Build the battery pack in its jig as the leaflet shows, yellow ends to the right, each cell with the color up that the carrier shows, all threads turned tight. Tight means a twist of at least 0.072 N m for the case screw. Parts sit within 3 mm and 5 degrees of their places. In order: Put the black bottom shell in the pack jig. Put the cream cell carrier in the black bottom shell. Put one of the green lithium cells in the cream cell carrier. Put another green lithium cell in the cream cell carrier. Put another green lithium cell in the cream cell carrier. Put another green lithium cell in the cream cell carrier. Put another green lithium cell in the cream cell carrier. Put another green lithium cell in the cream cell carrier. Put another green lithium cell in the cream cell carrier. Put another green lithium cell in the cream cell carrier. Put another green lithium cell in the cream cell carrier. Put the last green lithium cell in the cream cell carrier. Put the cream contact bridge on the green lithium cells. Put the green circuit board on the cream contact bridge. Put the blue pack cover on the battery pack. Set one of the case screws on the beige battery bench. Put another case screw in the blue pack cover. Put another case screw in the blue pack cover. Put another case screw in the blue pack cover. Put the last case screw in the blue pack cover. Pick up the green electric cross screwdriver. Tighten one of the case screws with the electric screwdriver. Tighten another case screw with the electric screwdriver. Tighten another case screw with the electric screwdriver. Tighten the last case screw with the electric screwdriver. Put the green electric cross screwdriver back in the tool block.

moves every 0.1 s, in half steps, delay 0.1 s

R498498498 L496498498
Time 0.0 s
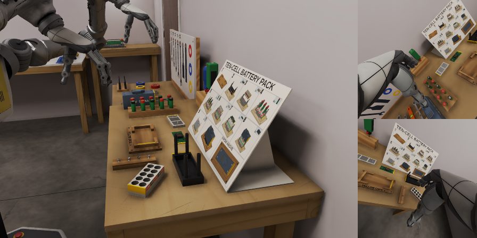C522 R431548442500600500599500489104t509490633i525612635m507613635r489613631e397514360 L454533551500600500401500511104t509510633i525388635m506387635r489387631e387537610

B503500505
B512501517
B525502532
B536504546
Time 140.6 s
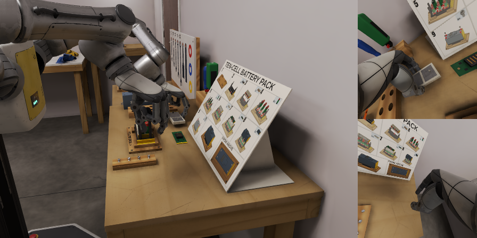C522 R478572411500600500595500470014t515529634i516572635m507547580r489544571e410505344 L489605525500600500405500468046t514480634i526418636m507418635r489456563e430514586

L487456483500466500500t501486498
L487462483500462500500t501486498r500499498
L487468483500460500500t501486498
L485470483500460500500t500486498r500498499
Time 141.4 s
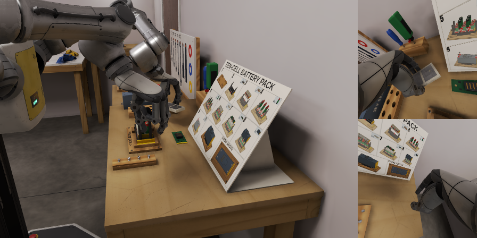C522 R478572410500600500595500470014t515529634i516572635m507547580r489544571e410505344 L484592518500600500433500426046t514480634i525418636m507418635r489453560e434508573

L485478485500460500500t500487498
L485478483500462500500t500487498
L485478483500462502500t500487498
L485478483500462502500t500487498e508494458
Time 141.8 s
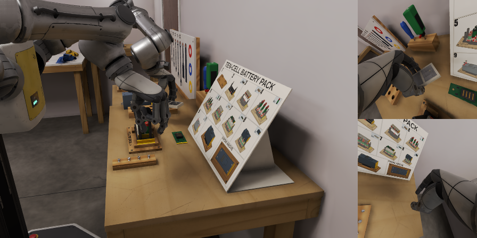C522 R478572410500600500595500470014t515529634i516572635m507547580r489544571e410505344 L481587514500600500460500408046t514480634i525418636m507418635r489453560e437507564

L485480483500460500500t500487498e504480452
L487480483500460500500t500487498e502478450
L487482483500462500500t500487498e500476450
L485484485500462500500t500487498e500482454
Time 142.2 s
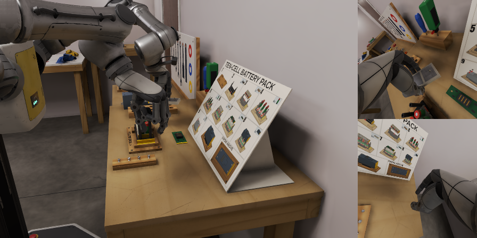C522 R478572410500600500595500470014t515529634i516572635m507547580r489544571e410505344 L479583510500600500488500401046t514480634i525418636m507418635r489453560e438502554

L485484485500462500500t500487498e498480456
L485486485500462502500t500487498e500488458
L487488485500460500500t500487498e498486458
L487490485500460500500t500487498e500494464
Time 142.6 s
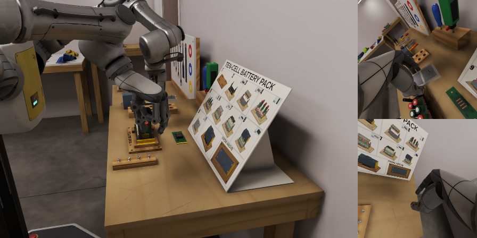C522 R478572410500600500595500470014t515529634i516572635m507547580r489544571e410505344 L476581507500600500512500401046t514480634i525418636m507418635r489453560e437499548

L485492483500462500500t500487498e503504472
L485494483500462500500t500487498e507514480
L485494485500462500500t500487498e503504476
L485496485500460500500t500487498e501502476
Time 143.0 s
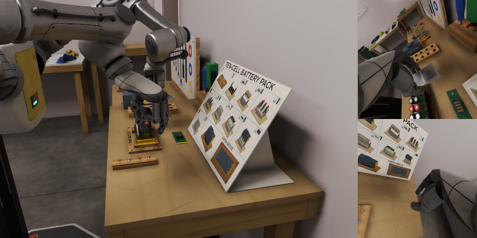C522 R478572410500600500595500470014t515529634i516572635m507547580r489544571e410505344 L474579503500600501540501408046t514480634i525418636m507418635r489453560e437498542

L485496483498460500500t500487498e505508482
L487498483498462500500t500487498
L487500485500462500500t500487498
L485502485500462500500t500487498
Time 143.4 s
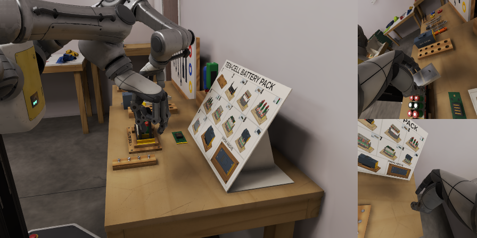C522 R478572410500600500595500470014t515529634i516572635m507547580r489544571e410505344 L472579499500600501564500423046t514480634i525418636m507418635r489453560e437499539

L485502485498462502500t500487498
L485504485498460502500t500487498
L485504485500460500500t500487498
L485506485500462500500t500487498
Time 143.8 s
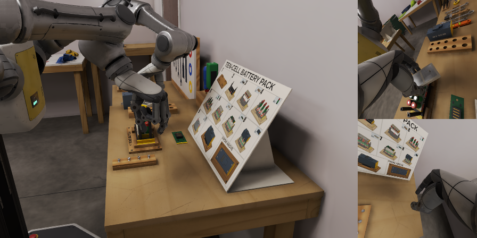C522 R478572410500600500595500470014t515529634i516572635m507547580r489544571e410505344 L469580496499600501584501445046t514480634i525418636m507418635r489453560e439502540

L485506483498462500500t500487498
L485508485498460500500t500487498
L485506485500460500500t500487498e502508510
L485506485500462500500t500487498
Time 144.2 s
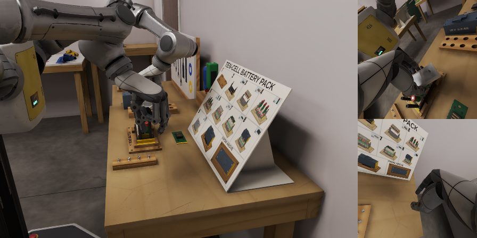C522 R478572410500600500595500470014t515529634i516572635m507547580r489544571e410505344 L466582492500600501596501471046t514480634i525418636m507418635r489453560e440505542

L485506483498462500500t500487498
L485508483498462500500t500487498i500505499
L487506485498460500500t500487498e505518526
L487506487498462500500t500487498
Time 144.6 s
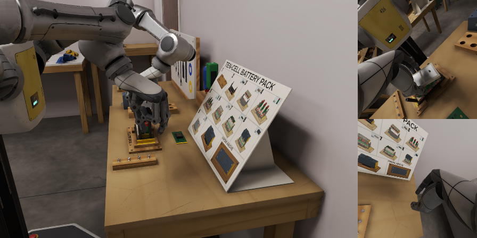C522 R478572410500600500595500470014t515529634i516572635m507547580r489544571e410505344 L464584488500600501600500498046t514480634i526418635m507418635r489453560e440506545

L486504489498468500500t500487498i500506499m499507498
L488504491500476500500t500487498
L492500494500486500500t500487498
Lt500486498i499506499
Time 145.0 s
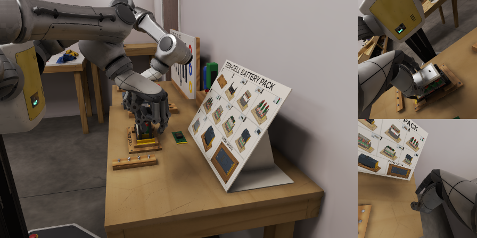C522 R478572410500600500595500470014t515529634i516572635m507547580r489544571e410505344 L462585485500600501598500520046t514480634i526418635m506418635r489453560e440507550

L498498502t500486497
Lt500486497
Lt500486497
Lt500486498
L498508500t500486498m500507498
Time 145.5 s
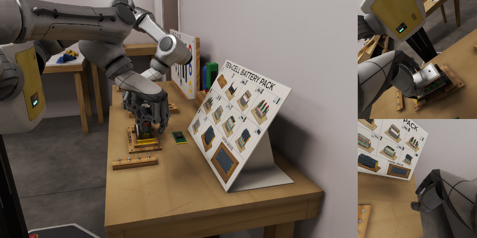C522 R478572410500600500595500470014t515529634i516572635m507547580r489544571e410505344 L462585485499600500598500521045t514480634i526418635m506418635r489453560e440507551

L498528500498500500500t500487498
L498534500t500486498
L496522502t500486498
L496506500t500486498
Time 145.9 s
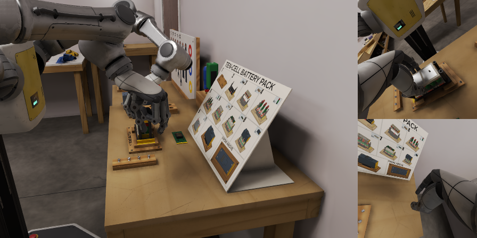C522 R479572410500600500595500470014t515529634i516572635m507547580r489544571e410505344 L462590485499600500598501521046t514480634i526418635m507419635r489453560e441510551

L498500498500500498500t500486497
L500500498t500486497
L502500502t500486497
L500500504t500486498
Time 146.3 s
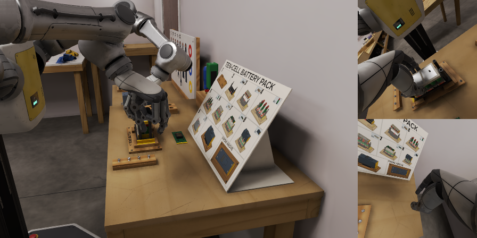C522 R478572410500600500595500470014t515529634i516572635m507547580r489544571e410505344 L462591485500600500598500521045t514480634i526418635m507418635r489453560e441511550

L498500506t500486498
L496500506t500486498
L494500504t500486498
Lt500486498
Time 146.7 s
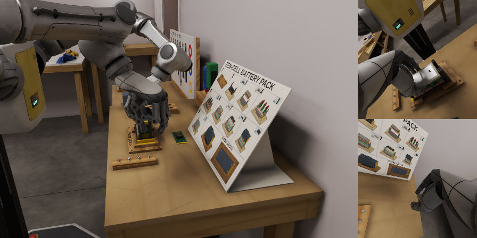C522 R478572410500600500595500470014t515529634i516572635m507547580r489544571e410505344 L462591486500600500598500521046t514480634i526418635m507419635r489453560e441511551

L496500500t500486498
L498500500t500486498
Lt500486498
Lt500486497
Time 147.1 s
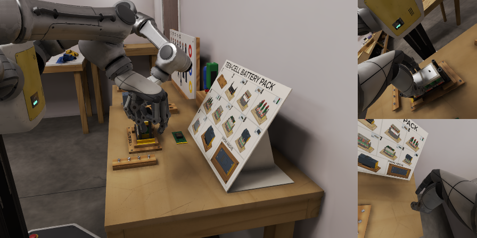C522 R478572410500600500595500470014t515529634i516572635m507547580r489544571e410505344 L462592485500600500598500521046t514480634i526418635m507419635r489453560e441511551

Lt500486497
Lt500486497
L498500500t500486498
L498502500502500500500t500486498
L498504500t499486498
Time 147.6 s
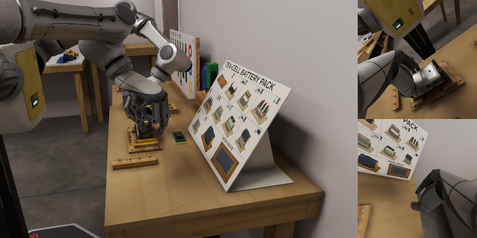C522 R478572410500600500595500470014t515529634i516572635m507547580r489544571e410505344 L462592485500600500598500521045t514480634i526418635m507418635r489453560e441511551

Lt500486498
Lt499486498
Lt499486498
Lt499486498
Lt500493499i500503500m500503499
Lt500500499i500500501m500501500
Lt500501500i500499500m500499500
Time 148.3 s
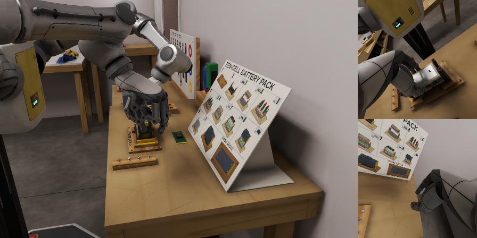C522 R478572410500600500595500470014t515529634i516572635m507547580r489544571e410505344 L462592485500600501598500521047t513481634i526418636m507418635r489453560e441512550

hold
Lt500501500i500499499m500499500
Li500498500m500499500
Lt499505500i500495500m500495500
Lt499506500i500494500m500493500r500502505
Lt499505500m500495500r500503507
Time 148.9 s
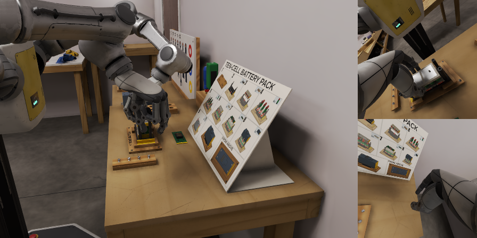C522 R478572410500600500595500470014t515529634i516572635m507547580r489544571e410505344 L462592485500600501598500521054t513485634i526414635m507414635r489453560e441512550

Lr500502508
Lr500501506
hold
L496486502r500500502
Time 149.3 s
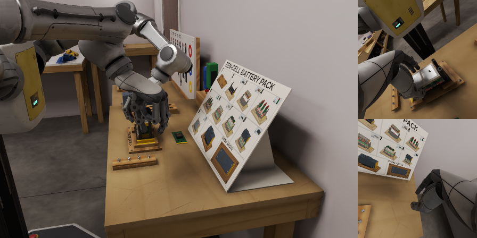C522 R478572410500600500595500470014t515529634i516572635m507547580r489544571e410505344 L462592485500600501598500521061t512488634i526411635m507411635r489456569e441512550

L496464502r500500501
L496458502r500500501
L498476502
L498494502
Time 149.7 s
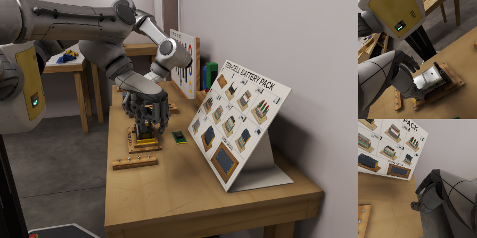C522 R478572410500600500595500470014t515529634i516572635m507547580r489544571e410505344 L462586485500600500598500521061t512488634i526411635m507411635r489456571e440508550

hold
hold
L500498502500510500500t501496500i500504500m500503500
L504494502500522500500t501493500i500508500m500507500
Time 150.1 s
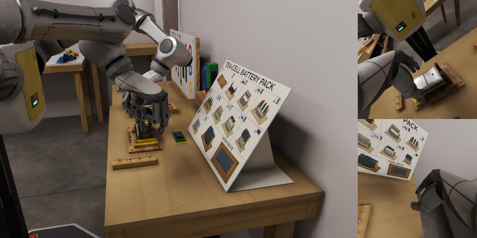C522 R479572410500600500595500470014t515529634i516572635m507547580r489544571e410505344 L462586485500600501598500520061t512488634i526411635m507411635r489456571e440508550

L508492500500530500500t502490500i500511500m500510500
L512492501500536498500t500498500i500502500m500503500
L512492503500538498500t500495500i499501500m500501500r500500499
L510492502500538500500t500501500i500501500m500501500r500501500e502500456
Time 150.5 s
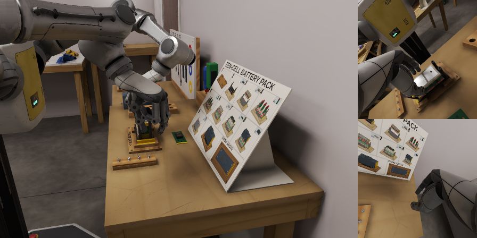C522 R478572410500600500595500470014t515529634i516572635m507547580r489544571e410505344 L464586485500600500600500501045t514480634i526420635m507419635r489456571e441509545

L510492502502540500500t500497500i500504500m500505500
L510492502502540498500t501496500i500504500r500500501
L510492502500538498500i500503500
L510492502500538500500t500499500i500500501m500501500
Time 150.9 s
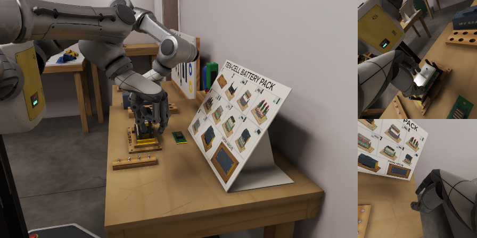C522 R478572410500600500595500470014t515529634i516572635m507547580r489544571e410505344 L467584485500600500595500469039t514478634i526422635m507422635r489457571e441508536

L510492504500538500500t500495499i500503499m500503499r500500499
L512492503500538500500t500500501i500501500m500501500r500500499
L510492502500538498500t500499500i500502500
L510494502500540498500t500495499i500503500m500502500r500500499
